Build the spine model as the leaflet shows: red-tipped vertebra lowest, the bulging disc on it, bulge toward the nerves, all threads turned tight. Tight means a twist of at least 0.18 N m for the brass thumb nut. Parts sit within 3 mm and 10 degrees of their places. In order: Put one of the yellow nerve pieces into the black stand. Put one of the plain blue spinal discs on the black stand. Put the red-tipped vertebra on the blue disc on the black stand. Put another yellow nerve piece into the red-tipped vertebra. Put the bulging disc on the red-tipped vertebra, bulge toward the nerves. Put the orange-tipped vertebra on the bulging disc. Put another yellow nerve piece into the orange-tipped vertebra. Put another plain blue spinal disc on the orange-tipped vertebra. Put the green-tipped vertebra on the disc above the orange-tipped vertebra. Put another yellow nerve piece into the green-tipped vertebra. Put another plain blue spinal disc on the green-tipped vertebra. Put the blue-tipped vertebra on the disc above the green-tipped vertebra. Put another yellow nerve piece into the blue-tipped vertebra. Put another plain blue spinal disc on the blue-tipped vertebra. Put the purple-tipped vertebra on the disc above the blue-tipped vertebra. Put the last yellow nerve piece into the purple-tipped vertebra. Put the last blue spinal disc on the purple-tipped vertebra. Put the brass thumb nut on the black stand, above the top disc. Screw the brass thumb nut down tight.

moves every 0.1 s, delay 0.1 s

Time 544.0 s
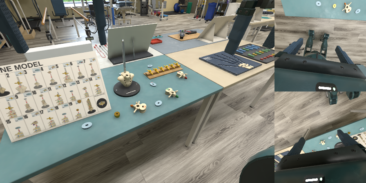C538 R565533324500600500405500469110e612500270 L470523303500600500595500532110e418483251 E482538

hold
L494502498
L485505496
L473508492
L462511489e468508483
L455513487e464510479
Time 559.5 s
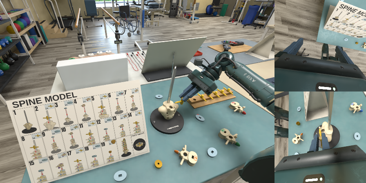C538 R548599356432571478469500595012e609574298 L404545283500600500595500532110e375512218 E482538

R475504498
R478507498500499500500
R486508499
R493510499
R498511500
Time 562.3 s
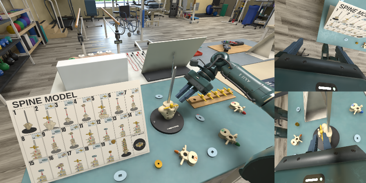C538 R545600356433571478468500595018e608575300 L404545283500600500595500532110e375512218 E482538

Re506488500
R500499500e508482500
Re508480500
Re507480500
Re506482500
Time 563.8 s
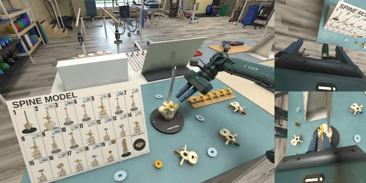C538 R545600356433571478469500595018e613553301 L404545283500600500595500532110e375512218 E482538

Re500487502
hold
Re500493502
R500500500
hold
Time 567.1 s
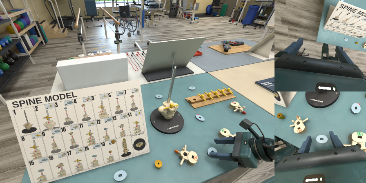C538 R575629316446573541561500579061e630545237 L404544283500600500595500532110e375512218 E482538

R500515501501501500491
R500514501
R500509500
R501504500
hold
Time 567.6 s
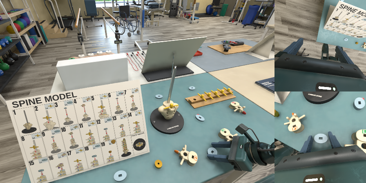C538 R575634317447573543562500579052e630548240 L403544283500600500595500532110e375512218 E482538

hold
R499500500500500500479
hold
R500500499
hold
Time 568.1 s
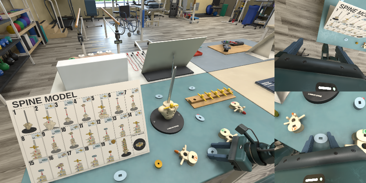C538 R575634317447573543562499579045e630548240 L404544283500600500595500532110e375512218 E482538

hold
hold
R500497501
R500493501
R499486501
R498480504500501500500e499492494
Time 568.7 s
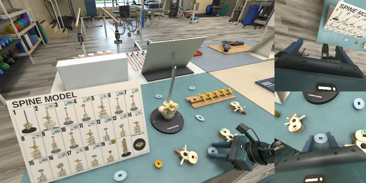C538 R575633317447573543562500579044e630547240 L404544283500600500595500532110e375512218 E482538

R496473511500502500500e499490500
R494469520500503500500e501488506
R491466527500503500500
R489464533500504500500
R488460533500505501500
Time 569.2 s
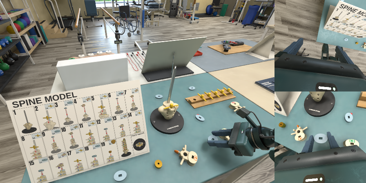C538 R573619324448573544565500576044e630542241 L403545283500600500595500532110e375512218 E482538

R489458531500505501500
R491455527500505500500e501501512
R492453525500505500500e501504511
R492451524501506500500e501506513
R492452524500506500500
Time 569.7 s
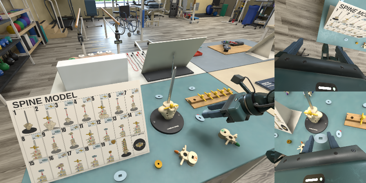C538 R568600338452574548570500571044e631541250 L404545283500600500595500532110e375512218 E482538

R492452525501505500500
R492453524500504501500
R492452524500505501500
R491453523500505500500
R488457521501505500500
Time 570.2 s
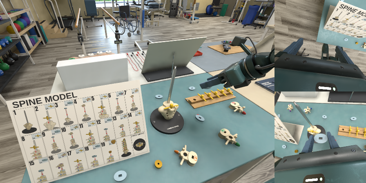C538 R563572352456573552577501564044e630543262 L404545283500600500595500532110e375512218 E482538

R484463517501505500500
R475476509500505500500
R466487503500505500500
R462497497500504500500
R464503494501504500500
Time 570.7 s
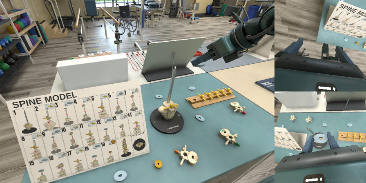C538 R552556358461573556582500557044e625545281 L403545283500600500595500532110e375512218 E482538

R474505494
R483504495500501500500
R492502498
R497500499
hold
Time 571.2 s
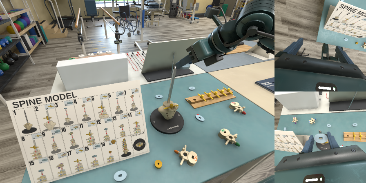C538 R540558356464573558585500553044e621546290 L404545283500600500595500532110e375512218 E482538

hold
hold
R498501503
R496501507
R492502512500499500500
R489503515
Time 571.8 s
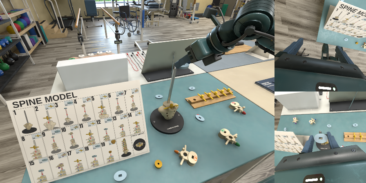C538 R540558357464573558585500553044e620546291 L404545283500600500595500532110e375512218 E482538

R490505514500499500500
R492506510500499500500
R496506505
R499506502
R500505500
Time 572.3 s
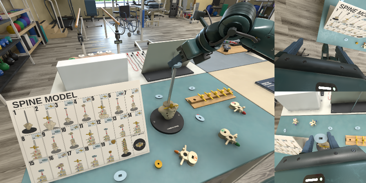C538 R535560363463573557583500555044e616547297 L404545283500600500595500532110e375512218 E482538

R500504500
hold
hold
hold
R500502500
R500507500
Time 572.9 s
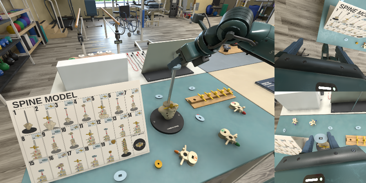C538 R535562363463573557583500555044e617548297 L404545283500600500595500532110e375512218 E482538

R500518500
R500528500
R499541500
R499548500
R500553500
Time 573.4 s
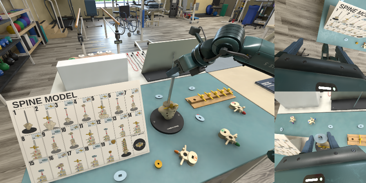C538 R535571363463573557584500555044e618549294 L403545283500600500595500532110e375512218 E482538

R500553500e503504496
R499552500
R499547500
R499540499
R499530499
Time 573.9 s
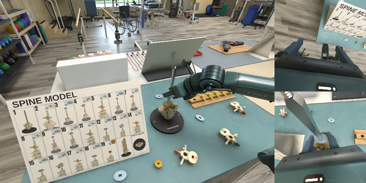C538 R535599363463573557584499555044e619553293 L403544283500600500595500532110e375512218 E482538

R499517499
R499508500
hold
R499501500
hold
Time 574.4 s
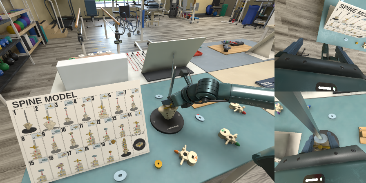C538 R535608363463573557584500555044e618555293 L403544283500600500595500532110e375512218 E482538

hold
R499501500500500500510
R499501500500500500507
hold
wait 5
R501499500
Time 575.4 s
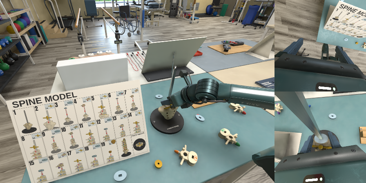C538 R535608363463573557584500555051e618555293 L404544283500600500595500532110e375512218 E482538

hold
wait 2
R501499499
R503497496
R507492491
R511488487
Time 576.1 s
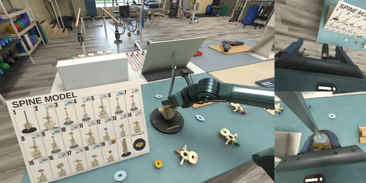C538 R536608363463573557584500555051e619554292 L404544283500600500595500532110e375512218 E482538

R520484488
R528483491
R537485498499502500500
R544489504
R549495510500503500500
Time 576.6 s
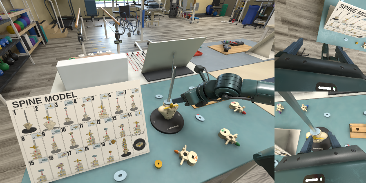C538 R548600358463573557584500554051e626548280 L404544283500600500595500532110e375512218 E482538

R550500514500503500516
R550507515500503500500
R550511515500503500500
R550513515500503500500
R550514515500503500500
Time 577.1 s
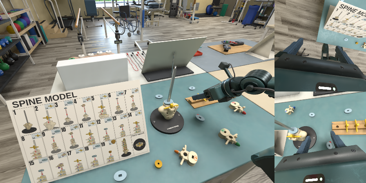C538 R573601365466573559587500550067e629542270 L404544283501600500595500532110e375512218 E482538

R550514515
R550515514500503499500
R549515515500503500500
R549516514500503500500
R549516515500503500500
